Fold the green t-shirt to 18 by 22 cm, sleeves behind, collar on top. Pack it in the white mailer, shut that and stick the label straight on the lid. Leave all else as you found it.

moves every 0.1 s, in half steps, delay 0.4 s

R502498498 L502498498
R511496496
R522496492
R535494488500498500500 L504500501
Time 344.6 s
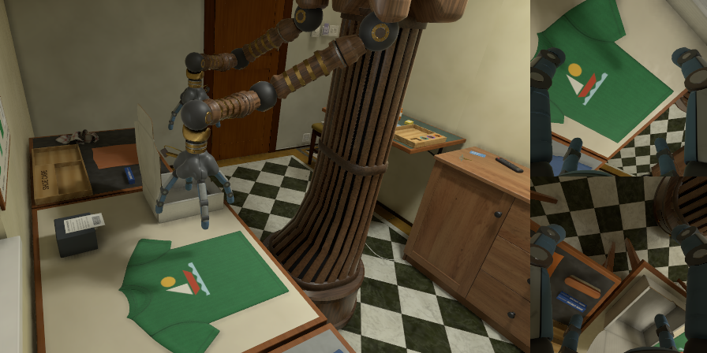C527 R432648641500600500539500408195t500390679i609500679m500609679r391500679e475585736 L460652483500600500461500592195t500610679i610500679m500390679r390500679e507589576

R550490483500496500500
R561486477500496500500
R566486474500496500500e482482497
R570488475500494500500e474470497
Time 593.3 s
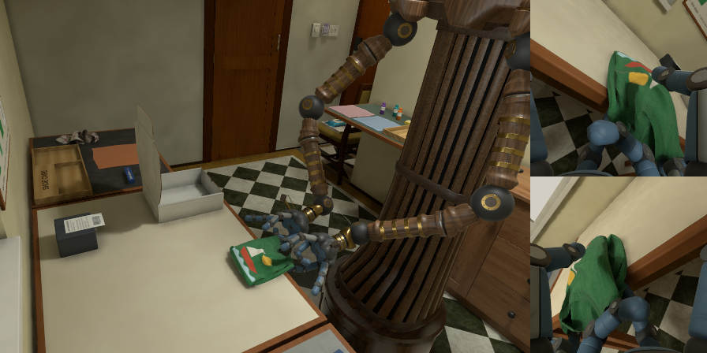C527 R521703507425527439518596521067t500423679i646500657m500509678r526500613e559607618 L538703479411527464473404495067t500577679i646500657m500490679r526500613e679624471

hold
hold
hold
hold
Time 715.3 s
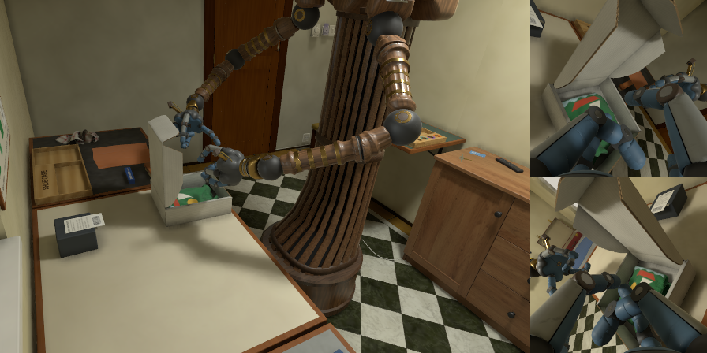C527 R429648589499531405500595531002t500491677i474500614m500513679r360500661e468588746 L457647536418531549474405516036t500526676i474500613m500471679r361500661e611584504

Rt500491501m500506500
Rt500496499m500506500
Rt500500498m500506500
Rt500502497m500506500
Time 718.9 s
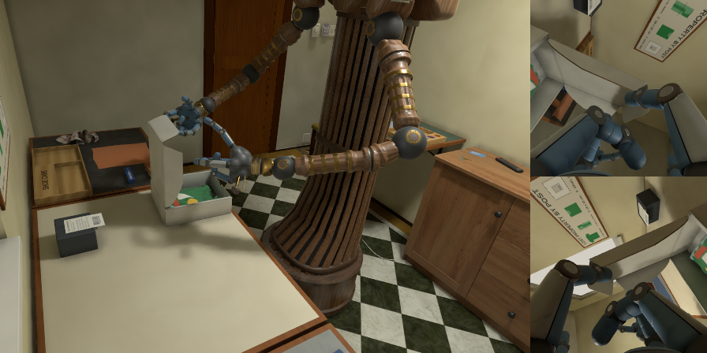C527 R417636595464507407590531468036t500473676i474500614m500530679r360500661e493609749 L456636524401507514485469406036t500526676i474500613m500470679r361500661e627604522

R490494498491508484500 L493496497518490499500
R494496497494506489500 L494496499512492500500
R496496497495504493500 L496496501510496500500
R495498493497502495500 L492496500
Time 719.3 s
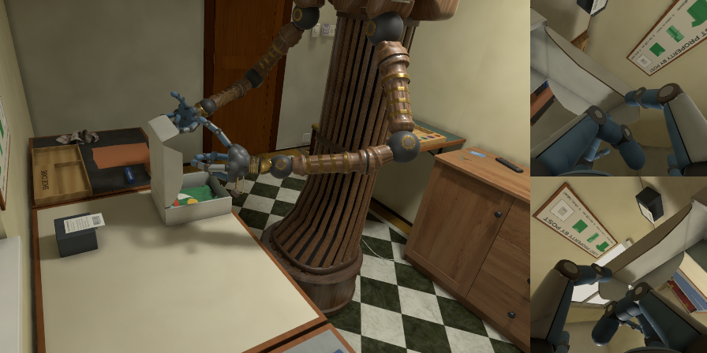C527 R413635594458504409591510459036t500473676i474500614m500530679r360500661e496613746 L454635522400504505494490401036t500526676i474500613m500470679r361500661e626609528

R494498487 L485498501
R494498480 L479500502
R490498476 L475498503
R488498475 L473498503
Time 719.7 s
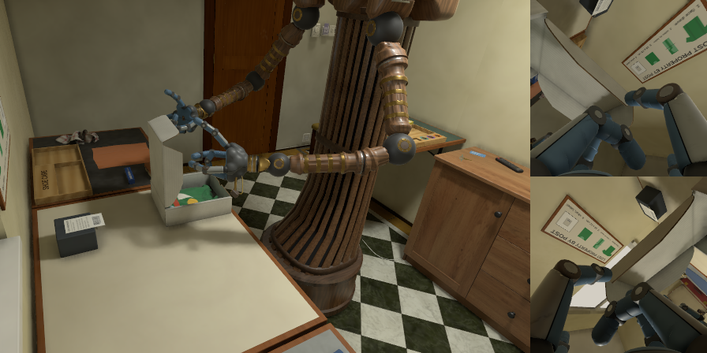C527 R411634593456504411590501455036t500473676i474500614m500530679r360500661e497615743 L452634522400504501499500400036t500526676i474500613m500470679r361500661e624612530

R490498476 L473498503
R490498476 L473498503
R490498476 L475498503
R494500480 L479498502500498502500
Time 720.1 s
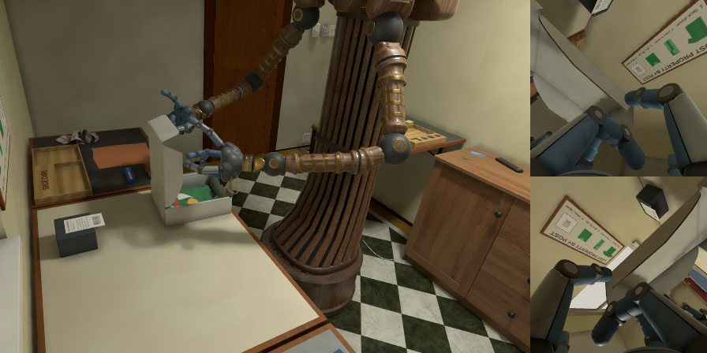C527 R409634588456504410590500456036t500473676i474500614m500530679r360500661e494615738 L447634522400504501499500400036t500526676i474500613m500470679r361500661e619612530

R495498485 L483498503
hold
hold
hold
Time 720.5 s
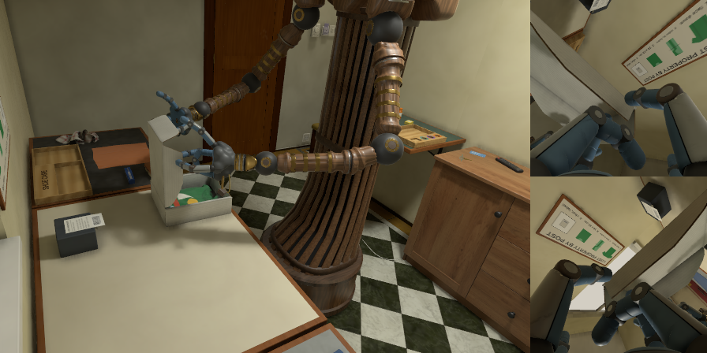C527 R406634582456504410590500456036t500473676i474500614m500530679r360500661e492615733 L440634522400504501499500400036t500526676i474500613m500470679r361500661e613613531

hold
R502498500 Lt500494502m500506500
Lt500495503
Lt500495503
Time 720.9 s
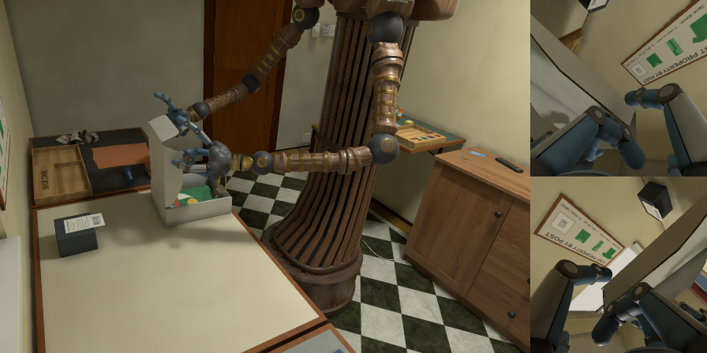C527 R406634581456504411590500456036t500473676i474500614m500530679r360500661e491615732 L438634522400504501499500400036t500526676i474500613m500470679r361500661e612613532

Lt500495503m500506500
Lt500492501m500506500
Lt500489498m500506500
Lt500488496m500506500
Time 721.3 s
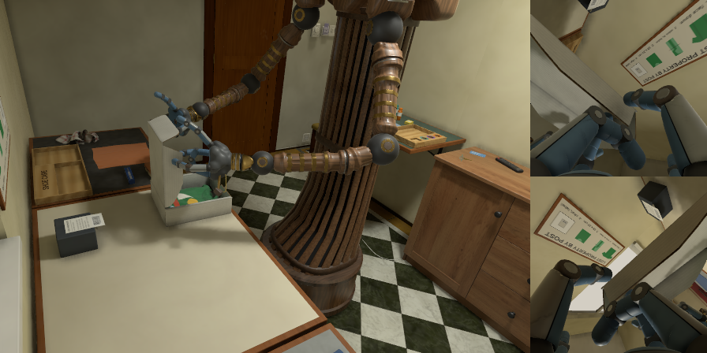C527 R406634581455504411590500455036t500473676i474500614m500530679r360500661e491615732 L438634522400504501499500400027t500522679i474500613m500475679r361500661e612613532

Lt500491496m500506500
Lt500494497m500506500
Lt500494495m500506499
Lm500508498
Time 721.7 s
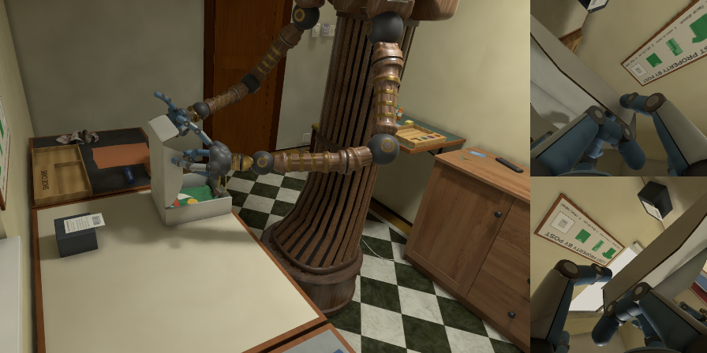C527 R406634581455504411590500455036t500473676i474500614m500530679r360500661e491615732 L439634522400503501499500400012t500512679i474500613m500481679r361500661e612613532

Lm501508497
Rt500507502m500494500 Lt500495496m501509497
Rt500505503 Lt500493495m501511495
Rt500505503m500494500 Lt500491493m501512493
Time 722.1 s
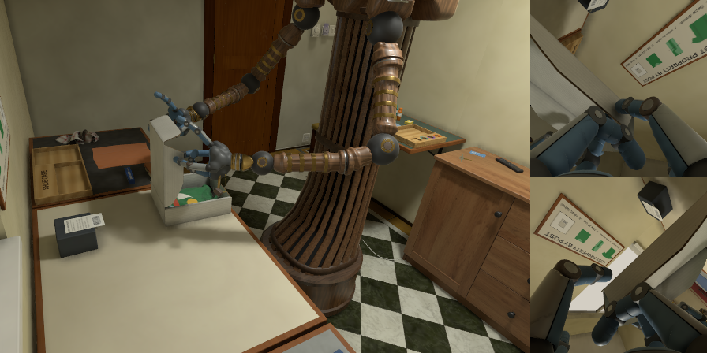C527 R406634581455504411590500455036t500473676i474500614m500530679r360500661e491615732 L439634522400504501499500400000t500505676i474500613m500486680r361500661e612613532

Rt500505502m500494500 Lt500489492m501513493
Rt500508500m500494500 Lt500487491
Rt500511498m500494500
Rt500512496m500494500
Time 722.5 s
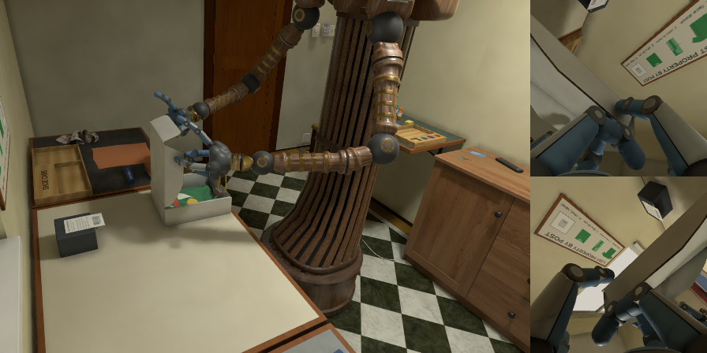C527 R406634581455504411590500455026t500478679i474500614m500525679r360500661e491615732 L438634522400503501499500400000t500506675i474500613m500488680r361500661e612613532

Rm500494499
Rm500494499
Rt500502498m500494499
Rt500501499m500494499
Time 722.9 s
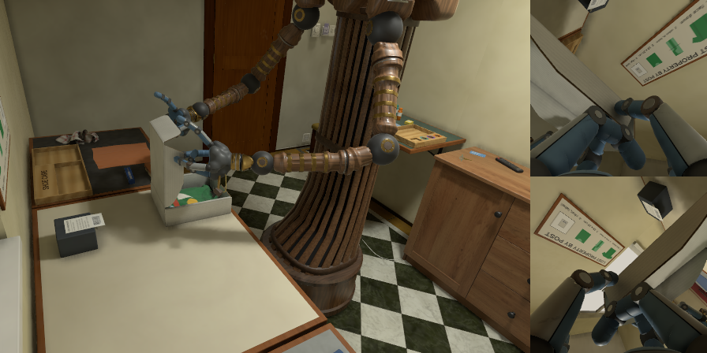C527 R406634581455504411590500455009t500490678i474500614m500518679r360500661e491615732 L439634522400503501499500400000t500505674i474500613m500488680r361500661e612613531

Rt500505496m500494499
Rt500507495m500494499
Rt500508494
Rt500509493m501492497
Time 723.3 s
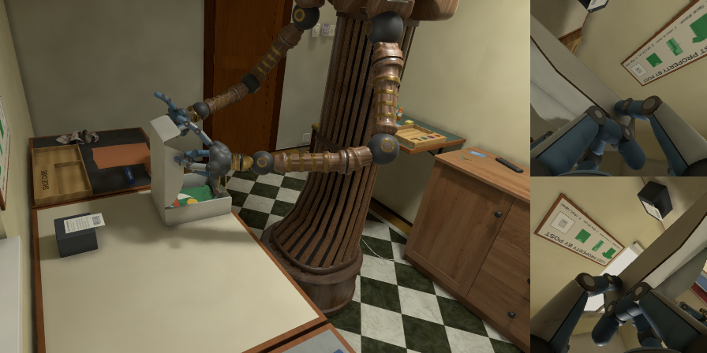C527 R406634581455504411590500455000t500493676i474500614m500513679r360500661e491615732 L438634522400503501499500400000t500505674i474500613m500488680r361500661e612613531

Rt500510493m501489495
Rt500512492m501487493
hold
hold
